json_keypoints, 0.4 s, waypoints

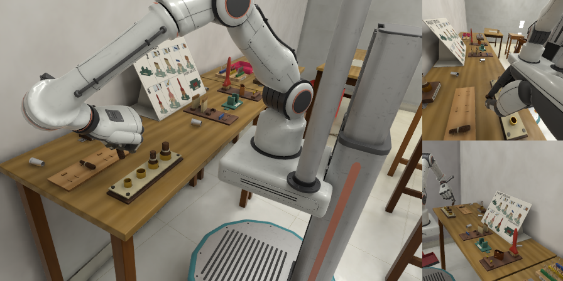R 438 321 110, 39 -33 -86, -49 -87 11, 0, tips 22 52 176, 23 79 178, 9 64 89, -14 61 80, -31 59 72. Base. Camera -88 844 535, 36 -79 -49, -89 -45 8
{"arm": {"points": [391.5, 360.5, 213.1, 442.8, 329.4, 108.7, 433.1, 312.1, 111.0], "thumb": [21.6, 51.6, 176.1], "index": [22.9, 79.0, 177.6], "middle": [9.0, 64.0, 89.4], "ring": [-14.2, 61.4, 79.8], "little": [-31.3, 59.5, 72.3]}, "base": [0.0, 0.0, 0.000]}

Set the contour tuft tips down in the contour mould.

{"arm": {"points": [316.3, 386.9, 189.0, 391.7, 335.8, 110.3, 379.3, 320.1, 111.2], "thumb": [21.8, 60.7, 173.2], "index": [23.9, 71.1, 174.8], "middle": [9.0, 64.0, 89.1], "ring": [-14.4, 61.5, 79.8], "little": [-30.6, 59.3, 72.7]}, "base": [-0.1, 0.1, 0.000]}
